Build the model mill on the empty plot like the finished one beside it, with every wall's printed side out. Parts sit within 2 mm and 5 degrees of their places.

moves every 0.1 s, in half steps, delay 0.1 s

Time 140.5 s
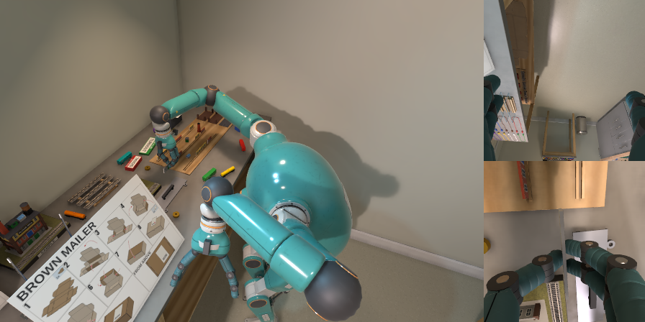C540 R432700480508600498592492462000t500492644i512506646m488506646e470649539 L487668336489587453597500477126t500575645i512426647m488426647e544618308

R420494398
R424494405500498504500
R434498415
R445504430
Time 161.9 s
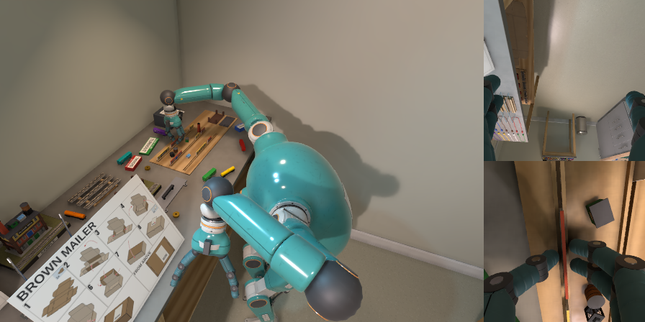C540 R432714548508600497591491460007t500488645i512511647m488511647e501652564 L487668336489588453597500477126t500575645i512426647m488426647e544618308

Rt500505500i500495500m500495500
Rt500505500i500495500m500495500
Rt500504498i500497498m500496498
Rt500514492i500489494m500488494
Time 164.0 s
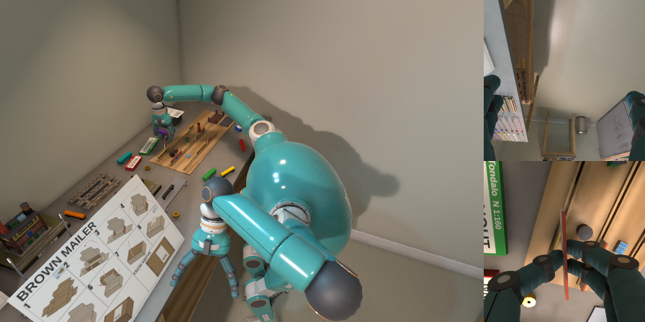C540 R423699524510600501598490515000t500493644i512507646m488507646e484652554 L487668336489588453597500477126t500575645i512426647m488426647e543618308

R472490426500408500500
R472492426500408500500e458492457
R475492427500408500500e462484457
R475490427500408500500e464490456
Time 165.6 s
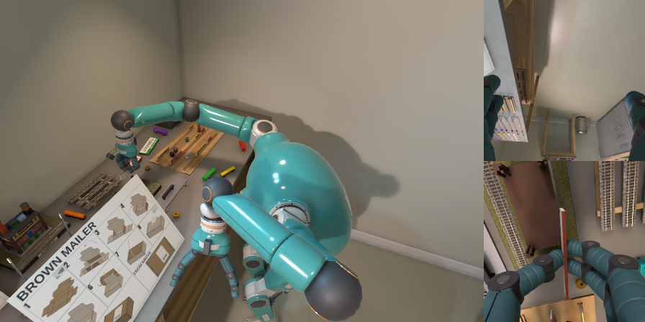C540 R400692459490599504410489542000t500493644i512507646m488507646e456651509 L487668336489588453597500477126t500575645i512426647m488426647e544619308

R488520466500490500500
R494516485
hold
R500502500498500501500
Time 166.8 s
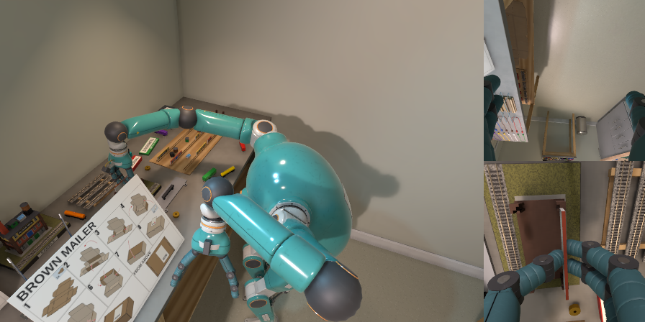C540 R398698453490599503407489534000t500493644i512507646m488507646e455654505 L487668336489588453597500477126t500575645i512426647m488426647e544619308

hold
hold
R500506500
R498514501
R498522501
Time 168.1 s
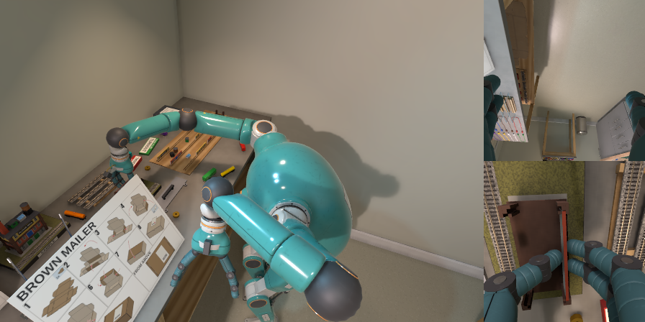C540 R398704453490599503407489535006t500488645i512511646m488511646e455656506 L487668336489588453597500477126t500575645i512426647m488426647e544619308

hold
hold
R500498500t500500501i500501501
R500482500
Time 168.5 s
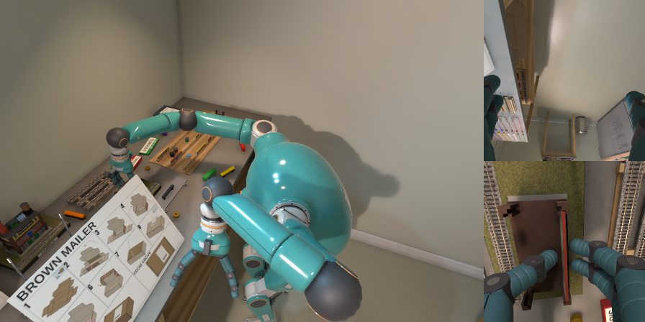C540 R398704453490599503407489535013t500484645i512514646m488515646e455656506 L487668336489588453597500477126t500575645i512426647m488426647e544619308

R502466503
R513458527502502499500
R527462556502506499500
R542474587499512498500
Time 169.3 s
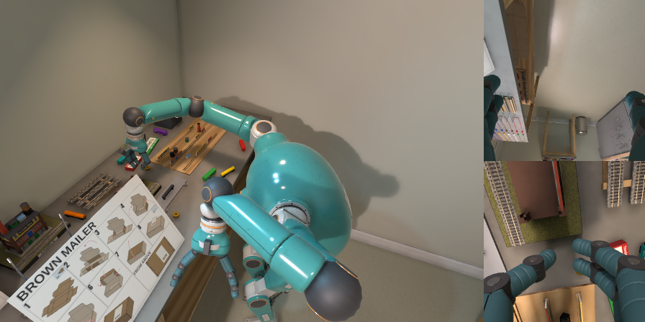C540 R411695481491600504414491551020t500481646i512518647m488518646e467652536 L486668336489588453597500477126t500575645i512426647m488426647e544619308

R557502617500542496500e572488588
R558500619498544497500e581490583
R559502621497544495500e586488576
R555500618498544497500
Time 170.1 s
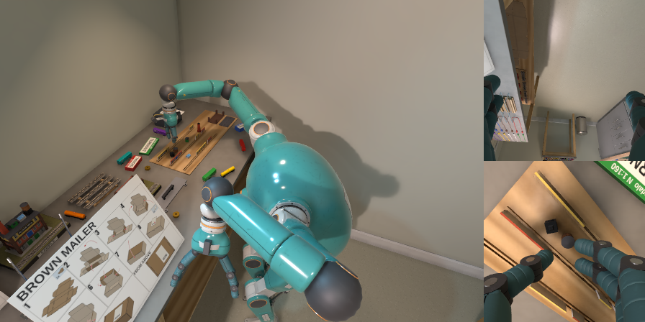C540 R435695533498600503463496593022t500480646i512519647m488519647e506645565 L487668336489588453597500477126t500575645i512426647m488426647e544619308

R556502620497544499500
R557502617497542499500
R555502614499536498500
R549502603499530498500
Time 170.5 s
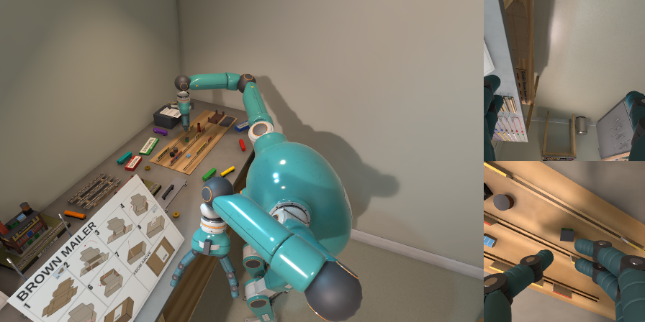C540 R448696559500600501494499600022t500480646i512519647m488519647e524639568 L487668336489588453597500477126t500575645i512426647m488426647e544618308

R541506585497522499500
R531516563500514500500
R521522541
R510514522500502500500
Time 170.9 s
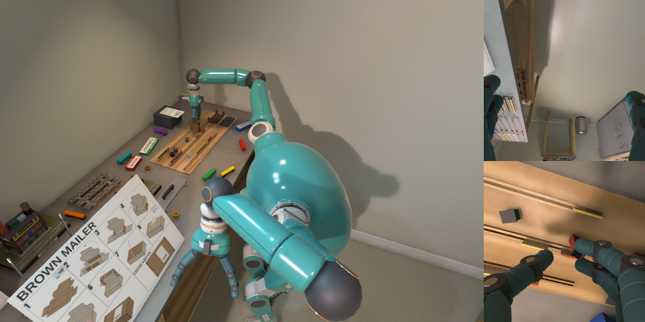C540 R455698576500600500509500600022t500480646i512519647m488519647e530636567 L487668336489588453597500477126t500575645i512426647m488426647e544618308

hold
hold
hold
hold
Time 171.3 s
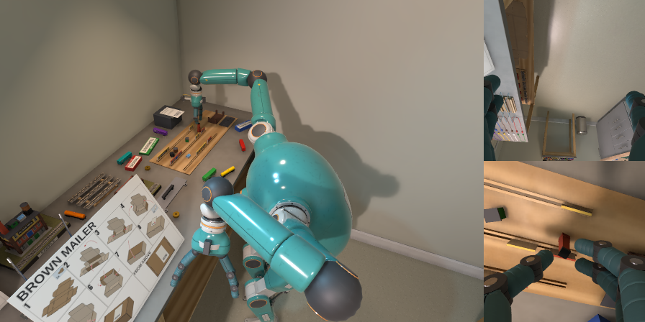C540 R456699577500600500509500600022t500480646i512519647m488519647e531636567 L487668336489588453597500477126t500575645i512426647m488426647e544618308

hold
R499500498
hold
R499500498
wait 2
R500508500
R499518498e502508503
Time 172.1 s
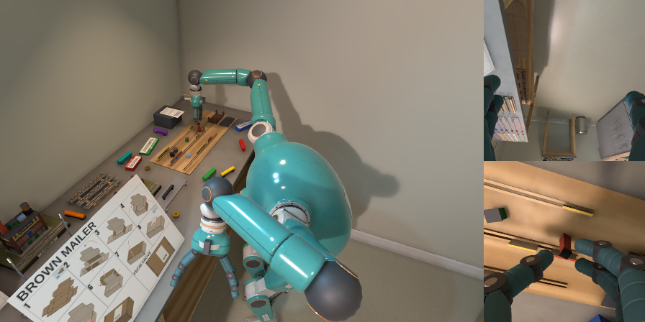C540 R456700577500600500509500600022t500480646i512519647m488519647e531636567 L487668336489588453597500477126t500575645i512426647m488426647e544618308

R499530498
R498536501499500503500
R501536502
R501526502
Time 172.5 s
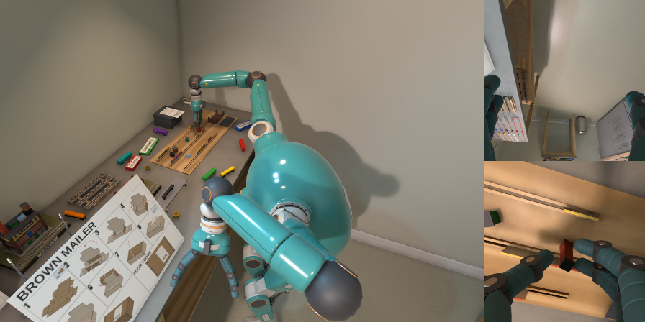C540 R456707577499600499509501600022t500480646i512519647m488519647e530637568 L487668336489588453597500477126t500575645i512426647m488426647e543618308

R500514500
hold
hold
Rt500505500i500495500m500496500
Rt500506500i500494500m500495500
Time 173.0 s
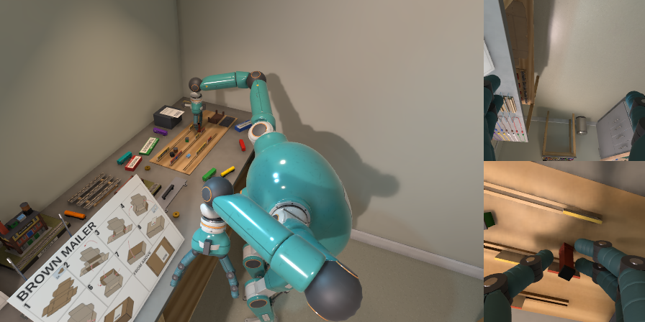C540 R456709577499600499509501600021t500481646i512518647m488518647e530637568 L487668336489588453597500477126t500575645i512426647m488426647e544618308

Rt500506500i500494500
Rt500506500i500494500m500495500
Rt500506500i500494500m500495500
Rt500506500i500494500m500495500
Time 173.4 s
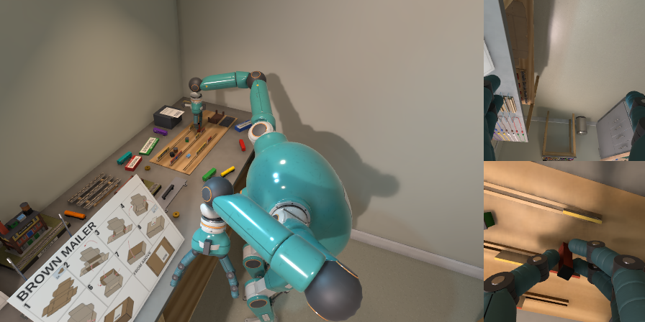C540 R456709577499600500509501600007t500488646i512511647m488513647e530637568 L487668336489588453597500477126t500575645i512426647m488426647e544618308

Rt500501500i500494500m500499500
Rt500503499i500498499m500497499
Rt500506497i500497498m500495498
Rt500509496i500496497m500492497
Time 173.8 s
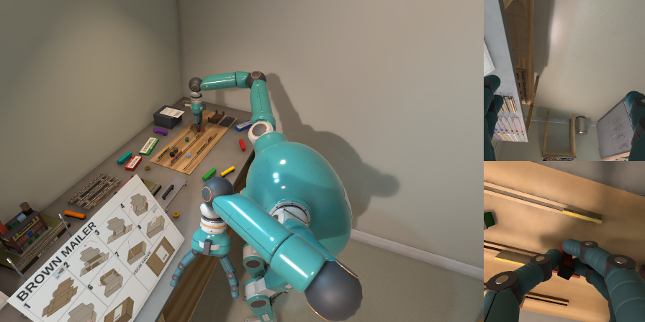C540 R456709577499600500509501600002t500490646i512506646m488512647e530637568 L487668336489588453597500477126t500575645i512426647m488426647e544618308

hold
Rt500508496i500496498m500491496
Rm500490496
Rt500507497
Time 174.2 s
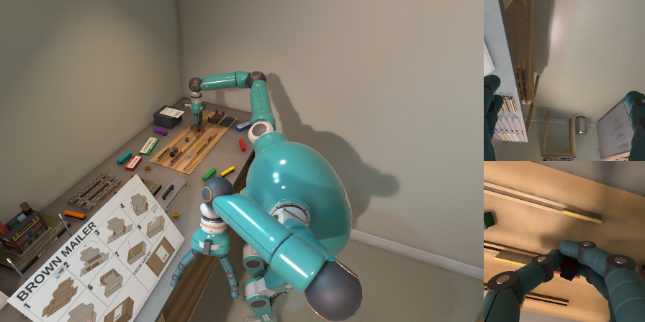C540 R456709577499600500509501600000t500492645i512502644m488512647e530637568 L487668336489588453597500477126t500575645i512426647m488426647e544618308

hold
R500498500t500506498i500499500m500492497
R500482500t500504499i500501501m500493498
R500464504t500503499i500502501m500494498
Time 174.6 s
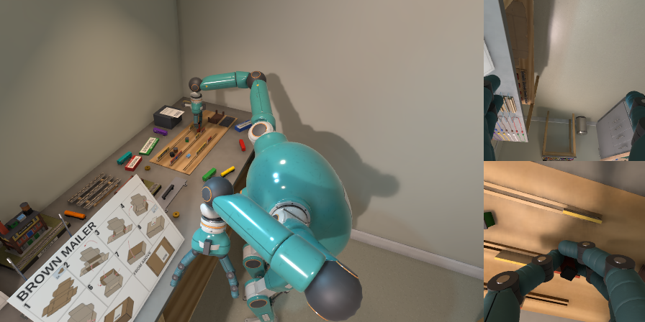C540 R456707577499600500509501600000t500491645i512503645m488512647e530637568 L487668336489588453597500477126t500575645i512426647m488426647e544618308

R506448519502502499500
R512446537503504496500t500502499i500502501m500494498
R515474556506508494500m500495498
R516514562509510492500t500502499
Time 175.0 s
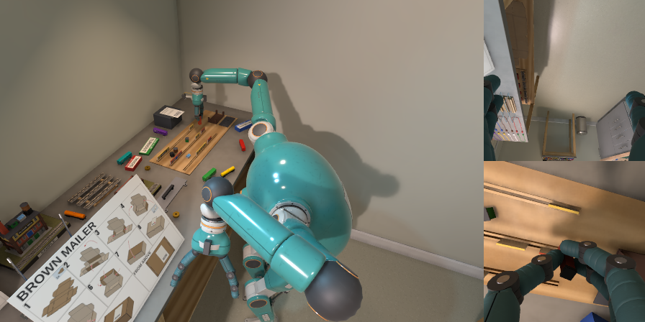C540 R458698585501600502512498599001t500491646i512504646m488513647e531636568 L487668335489588453597500477126t500575645i512426647m488426647e544618308

R512538542508508493500i500501500
R505542513504506495500t500502499
R501526502
hold
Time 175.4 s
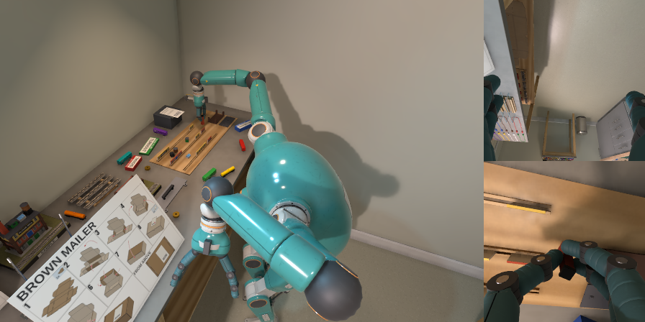C540 R460705590505600505517494598002t500490646i512505646m488512647e529637568 L487668336489588453597500477126t500575645i512426647m488426647e544618308

R500502500
hold
hold
R501506502499502503500
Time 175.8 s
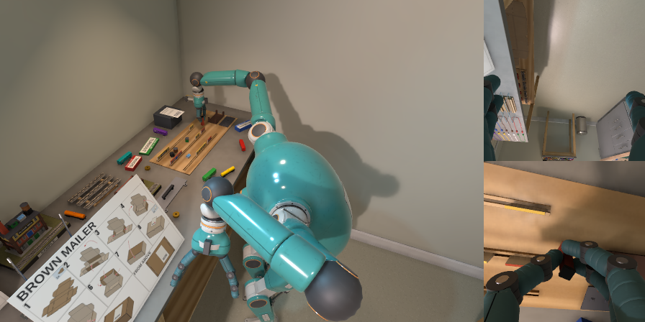C540 R460706590505600506517494598002t500490646i512505646m488512647e529637568 L487668336489588453597500477126t500575645i512426647m488426647e544618308

R500512504497504504500
R502516503497504502500
R500516500497504502500
hold
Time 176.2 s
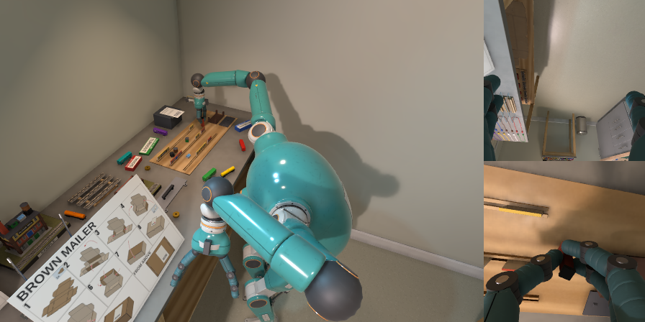C540 R460709591503600503520496598002t500490646i512505646m488512647e529637568 L487668336489588453597500477126t500575645i512426647m488426647e544618308

R500502500499500503500
hold
hold
Rt500502499m500497499
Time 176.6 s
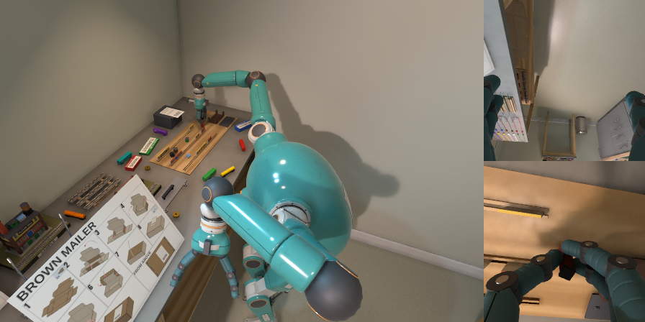C540 R460709591502600503520497598002t500490646i512505646m488512647e530637568 L487668336489588453597500477126t500575645i512426647m488426647e544618308

Rt500501500m500499500
Rt500499500i500501500m500501500
Rt500498500i500503500m500502500
Rt500496500i500504500m500503500
Rt500495500i500505500m500504500
Rt500492500i500510501m500507500
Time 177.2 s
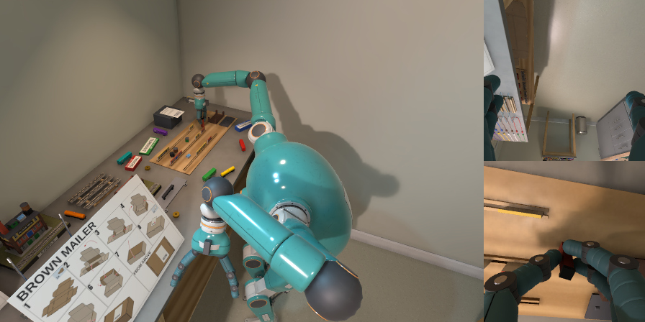C540 R460709591502600503520497598007t500487646i512508645m488515647e530637568 L487668336489588453597500477126t500575645i512426647m488426647e544618308

Ri500510501m500504500
hold
hold
hold
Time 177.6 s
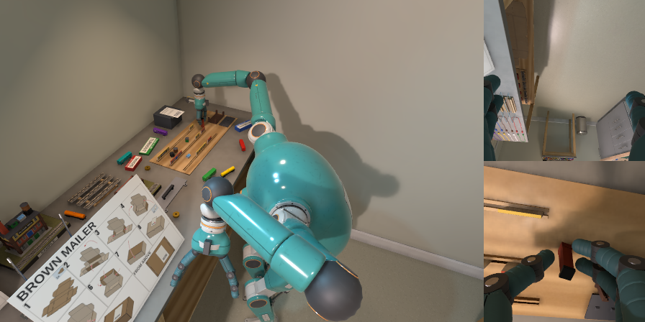C540 R460709591502600503520497598021t500480646i512518646m488519647e530637568 L487668336489588453597500477126t500575645i512426647m488426647e544618308

Rm500500499
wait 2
R500490500
R500478500
R500472500
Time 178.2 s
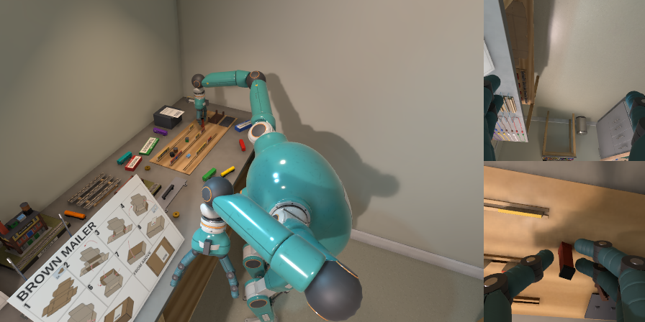C540 R460708591502600503520497598022t500480646i512519647m488519646e530637568 L487668336489588453597500477126t500575645i512426647m488426647e544618308

R499470498
R501472497500502500500
R501472497500506500500
R503476489500522500500
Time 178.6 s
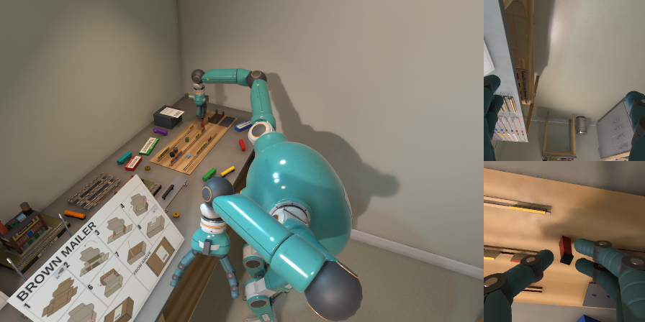C540 R460701590502600503521497598022t500480646i512519647m488519646e531636567 L487668336489588453597500477126t500575645i512426647m488426647e544618308

R504484479502540499500t500504500i500496500m500497500
R504490475502560499500t500503499i500498500m500499500e507502501
R506494474502578499500t500503499m500499500
R506498474502586499500
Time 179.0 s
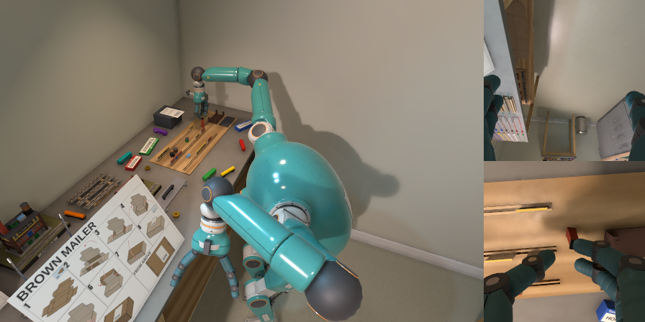C540 R461698586504600503554496584017t500483645i512516647m488518646e532636567 L487668336489588453597500477126t500575645i512426647m488426647e543618308

R508500473502588499500t500502500i500499500m500499500
R507502471503590498500t500500501m500498500
R505506472503588498500t500501500i500498500m500499500
R505512476502588499500t500500501i500499500m500498500
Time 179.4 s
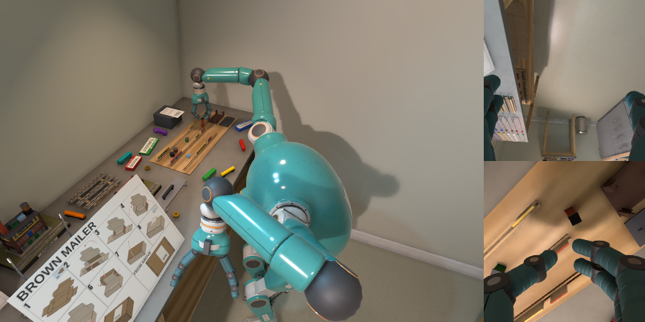C540 R462698580506600502594493533015t500484645i512516647m488517646e533634567 L487668336489588453597500477126t500575645i512426647m488426647e544618308

R504516479499588498500e501504502
R503522489499576498500
R500528496501562497500
R500530500501540497500
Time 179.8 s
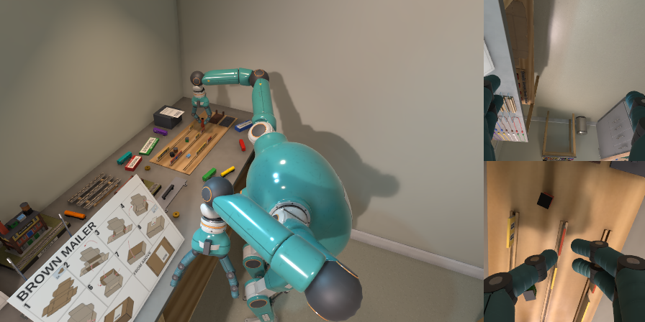C540 R463702576508600498596492474014t500484646i512515647m488515646e532635567 L487668336489588453597500477126t500575645i512426647m488426647e544618308

R500526500500522500500t500500499
R500516500
hold
R500500500
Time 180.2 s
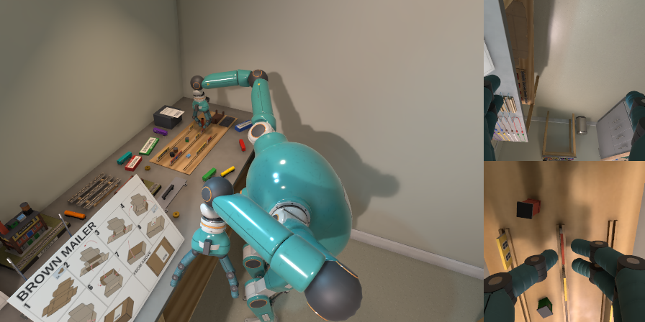C540 R463707576508600497591491460014t500484645i512515647m488515646e532635567 L487668336489588453597500477126t500575645i512426647m488426647e544618308

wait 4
R501500502
hold
hold
hold
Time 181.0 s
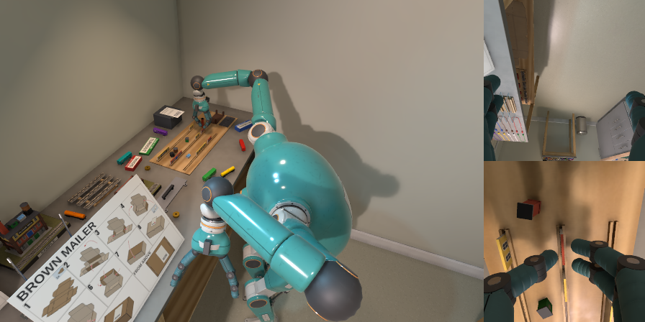C540 R463707576508600497591491460014t500484645i512515647m488515646e532635567 L487668336489588453597500477126t500575645i512426647m488426647e544618308

R499512498
R499524498498502501500
R499532498
R500534500
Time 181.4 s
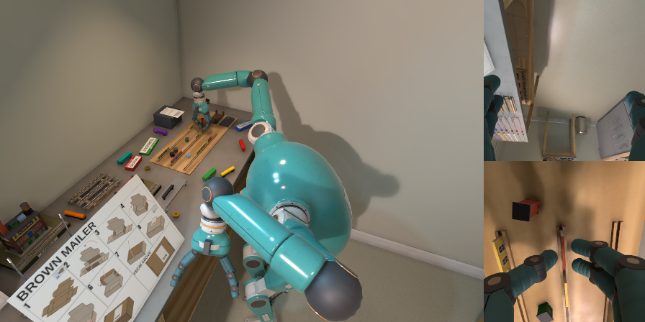C540 R463711576508600496591491459014t500484645i512515647m488515646e531635567 L487668336489588453597500477126t500575645i512426647m488426647e544618308

R500522500
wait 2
Rt500503500i500496500m500497500
Rt500504500i500495500m500496500
Ri500495500
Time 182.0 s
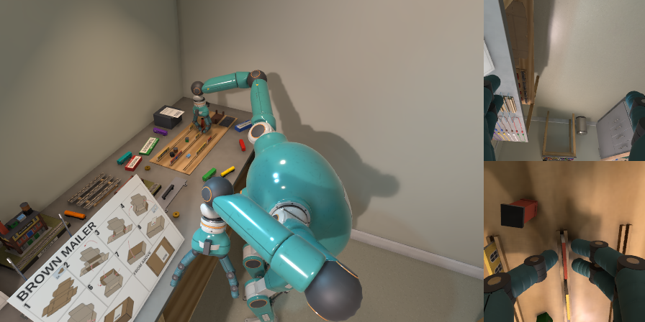C540 R463714576508600496591491459011t500485645i512514647m488514646e531636567 L487668336489588453597500477126t500575645i512426647m488426647e544618308

Rt500504500i500495500m500496500
Rt500504500i500495500m500496500
Rt500504500i500495500m500496500
Rt500504500i500495500m500496500
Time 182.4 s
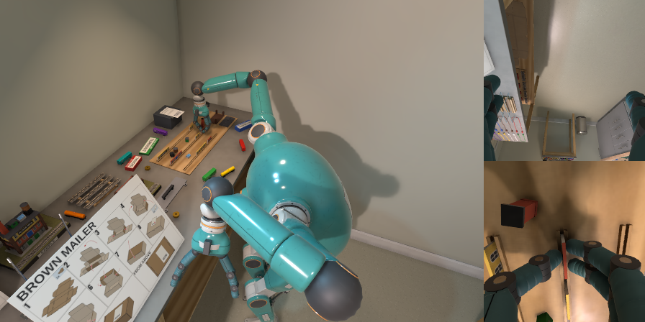C540 R463714576508600496591491459002t500490645i512508647m488510646e531636567 L487668336489588453597500477126t500575645i512426647m488426647e544618308

Rt500499500i500500499m500496500
Rt500505498i500495498m500497499
Rt500516492i500487494m500489495
Rt500525485i500480490m500483491
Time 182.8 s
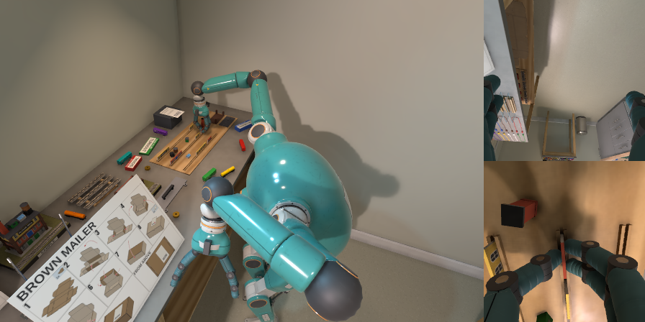C540 R463714576508600496591491459000t500490645i512507647m488507647e531636567 L487668336489588453597500477126t500575645i512426647m488426647e544618308

Rt500526483i500479488m500481489
Rt500526484i500478488m500480489
Rt500525485
hold
